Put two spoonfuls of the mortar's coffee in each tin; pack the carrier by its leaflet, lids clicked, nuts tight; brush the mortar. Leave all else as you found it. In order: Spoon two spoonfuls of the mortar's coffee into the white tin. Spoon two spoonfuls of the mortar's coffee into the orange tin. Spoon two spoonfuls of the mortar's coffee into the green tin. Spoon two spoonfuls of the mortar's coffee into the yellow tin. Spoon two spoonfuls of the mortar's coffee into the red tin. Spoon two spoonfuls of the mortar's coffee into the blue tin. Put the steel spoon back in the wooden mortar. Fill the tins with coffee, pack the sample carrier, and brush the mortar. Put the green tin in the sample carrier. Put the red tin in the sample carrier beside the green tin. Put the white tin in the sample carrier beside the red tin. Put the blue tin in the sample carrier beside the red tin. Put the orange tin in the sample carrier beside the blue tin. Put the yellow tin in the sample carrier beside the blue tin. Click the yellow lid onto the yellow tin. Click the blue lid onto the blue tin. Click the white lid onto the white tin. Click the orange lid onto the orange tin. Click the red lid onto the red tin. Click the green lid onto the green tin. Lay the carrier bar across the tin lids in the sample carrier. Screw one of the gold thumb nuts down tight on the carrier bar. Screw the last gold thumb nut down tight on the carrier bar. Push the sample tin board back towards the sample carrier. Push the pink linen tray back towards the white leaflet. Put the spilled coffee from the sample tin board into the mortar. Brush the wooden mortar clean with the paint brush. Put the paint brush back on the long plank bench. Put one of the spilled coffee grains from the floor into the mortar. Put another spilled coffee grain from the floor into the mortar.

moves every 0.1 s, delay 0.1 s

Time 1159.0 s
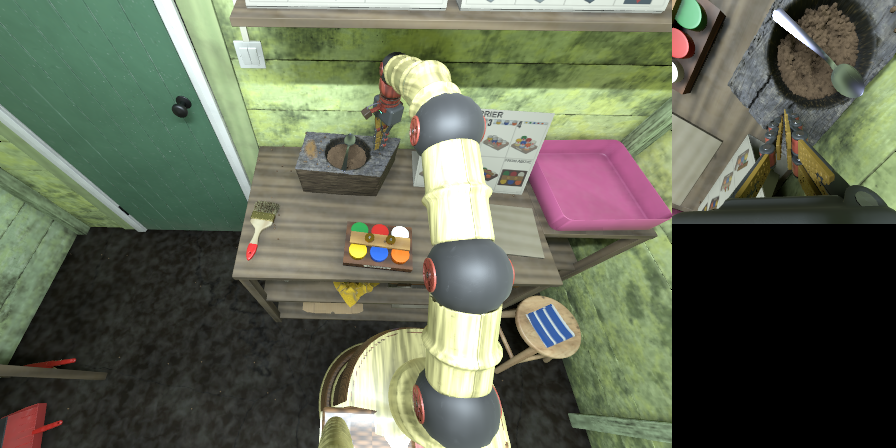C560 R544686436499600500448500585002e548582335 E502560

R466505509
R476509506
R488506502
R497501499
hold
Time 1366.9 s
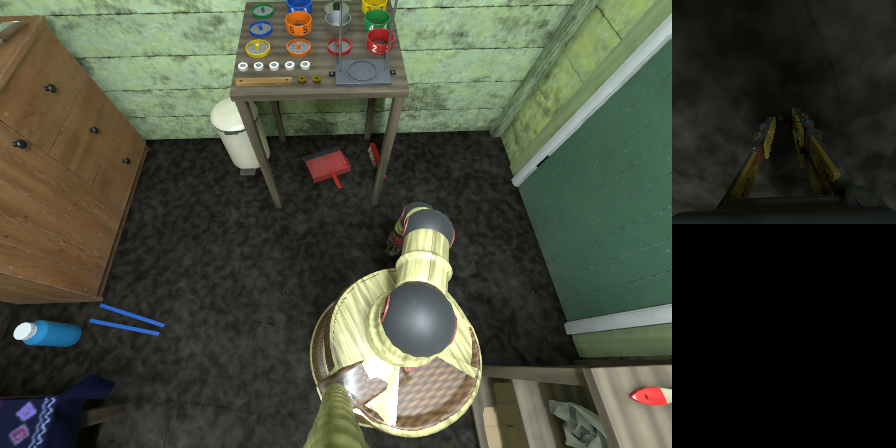C564 R580868381500600500410500543028e568701346 E475564

R500502500500500500490
R500502500500500500490
hold
hold
R500502499500500500482
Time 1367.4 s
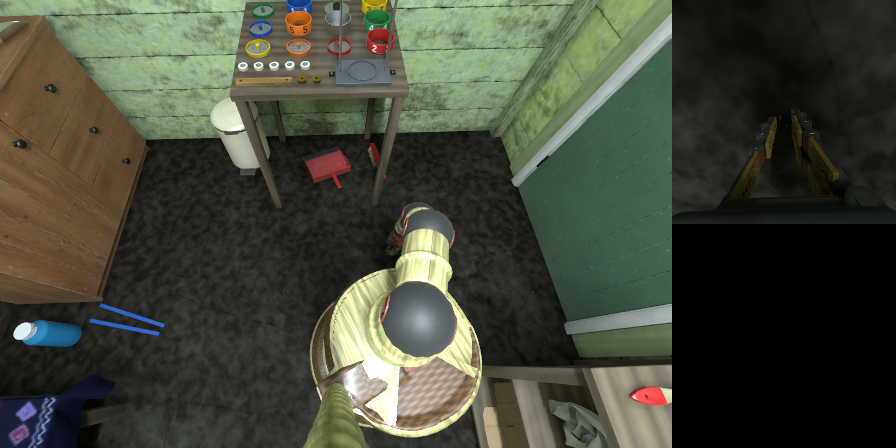C564 R581868381500600500410500543018e568701346 E475564

hold
hold
hold
hold
R499498499
R499492498
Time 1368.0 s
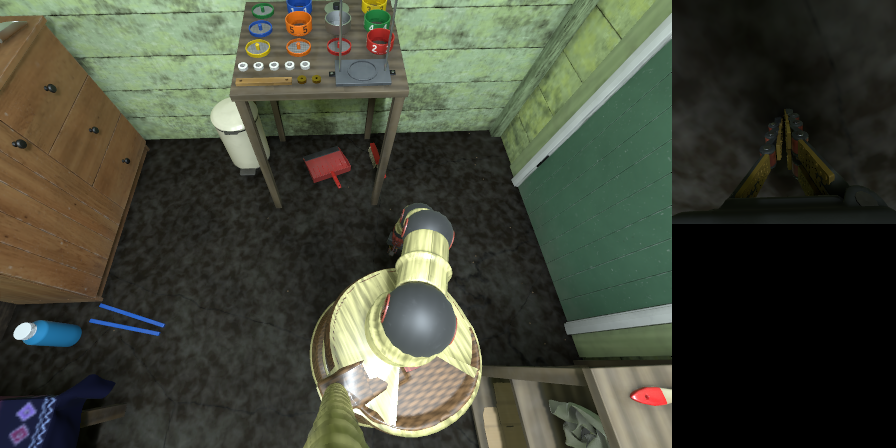C564 R580868381500600500410500543002e568701346 E475564

R499483497
R499468493501499500500
R497456487
R495448483500499500500
R494445480499499500500
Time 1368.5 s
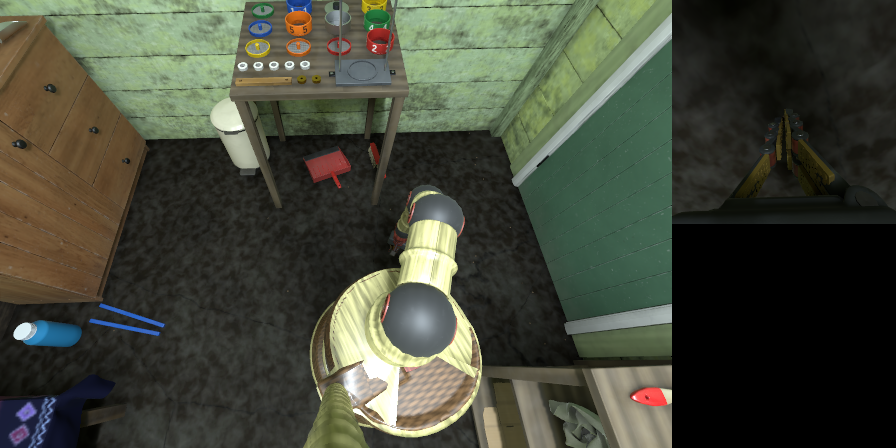C564 R579854376500600501409500542002e570686351 E475564

R495444480
R496445482499499500500
R500444484
R506441487
R512439490498502501500
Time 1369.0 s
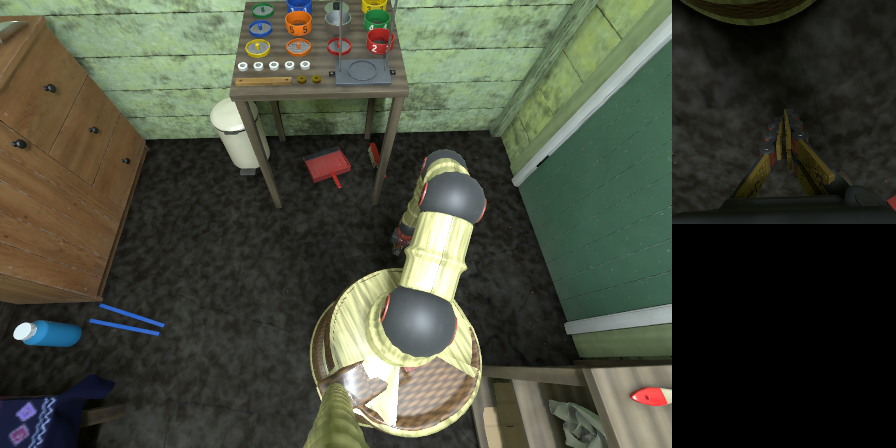C564 R578823367501600501409500541002e573653356 E475564

R518439491498504501500
R522439491499504501500
R526440490499504501500
R528441488499505501500
R529442486499506501500
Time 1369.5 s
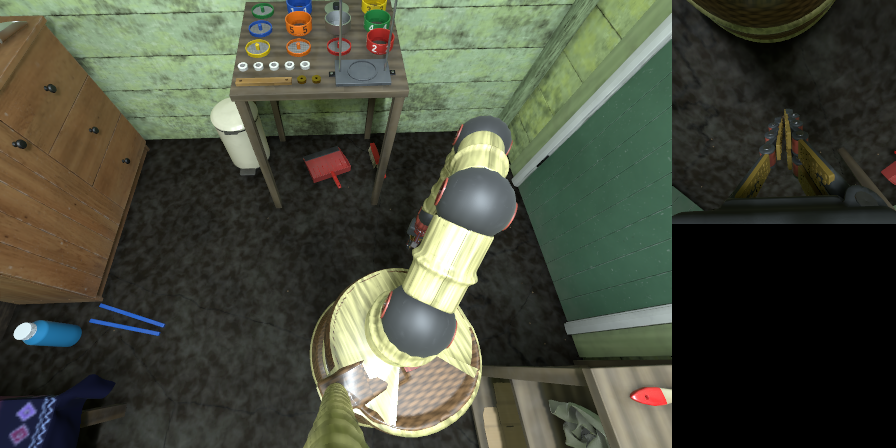C564 R590788361500600500412500548002e583615349 E475564

R530442485500507500500
R532443483500507500500
R532445481499508500500
R533446480499508500500
R533446478499508500500
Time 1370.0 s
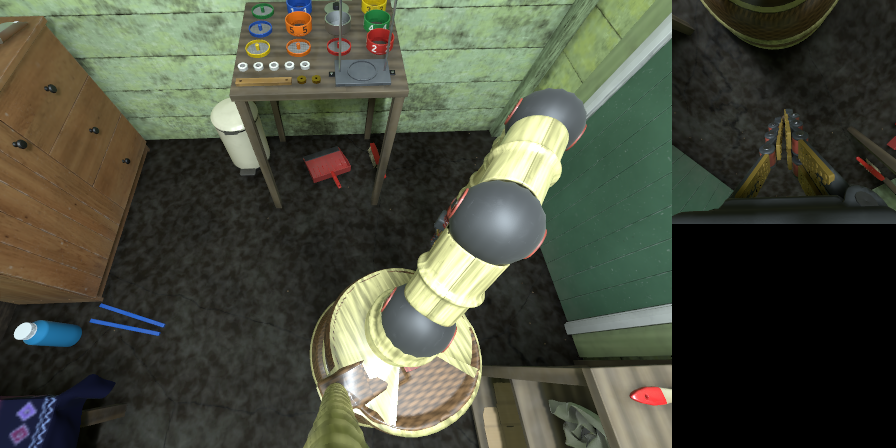C564 R605761353500600501419500558002e590592336 E475564

R533447476499508501500
R533447474499509500500
R532448472498510500500
R532448471498510500500
R532449471499510500500
